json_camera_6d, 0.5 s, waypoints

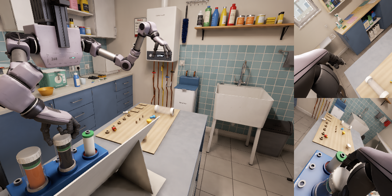R -305 143 538, -1 94 33, 72 -22 66, 56, tips 15 11 124, 24 82 125, 5 82 125, -11 40 66, -27 38 59. L 97 -296 1071, -1 94 33, -82 -20 54, 96, tips 15 12 123, 26 -105 124, 5 -106 125, -16 -106 122, -40 -102 103. Base. Camera 496, 1 -94 -33
{"right": {"position": [-0.305, 0.143, 0.538], "rotation": [-0.695, -0.242, 0.677, 0.719, -0.222, 0.658], "gripper": 0.056, "thumb": [0.015, 0.011, 0.124], "index": [0.024, 0.082, 0.125], "middle": [0.005, 0.082, 0.125], "ring": [-0.011, 0.040, 0.066], "little": [-0.027, 0.038, 0.059]}, "left": {"position": [0.097, -0.296, 1.071], "rotation": [-0.574, 0.265, -0.775, -0.819, -0.198, 0.539], "gripper": 0.096, "thumb": [0.015, 0.012, 0.123], "index": [0.026, -0.105, 0.124], "middle": [0.005, -0.106, 0.125], "ring": [-0.016, -0.106, 0.122], "little": [-0.040, -0.102, 0.103]}, "base": [0.000, 0.000, 0.000]}

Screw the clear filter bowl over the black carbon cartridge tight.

{"right": {"position": [-0.305, 0.143, 0.538], "rotation": [-0.800, -0.208, 0.563, 0.600, -0.255, 0.758], "gripper": 0.037, "thumb": [0.015, 0.021, 0.123], "index": [0.023, 0.076, 0.125], "middle": [0.005, 0.076, 0.124], "ring": [-0.012, 0.040, 0.065], "little": [-0.027, 0.037, 0.059]}, "left": {"position": [0.097, -0.296, 1.071], "rotation": [-0.574, 0.264, -0.775, -0.819, -0.199, 0.539], "gripper": 0.096, "thumb": [0.015, 0.012, 0.123], "index": [0.026, -0.105, 0.124], "middle": [0.005, -0.106, 0.125], "ring": [-0.016, -0.106, 0.122], "little": [-0.040, -0.102, 0.103]}, "base": [0.000, 0.000, 0.000]}
